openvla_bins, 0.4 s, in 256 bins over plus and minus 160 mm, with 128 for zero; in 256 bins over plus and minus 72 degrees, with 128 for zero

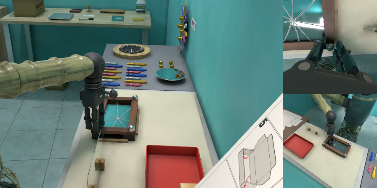R -172 108 1135, -3 89 45, -36 41 -84, 32. Base. Camera 694, 3 -89 -45

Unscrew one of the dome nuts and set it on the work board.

129 128 128 126 200 165 72 128 128 128
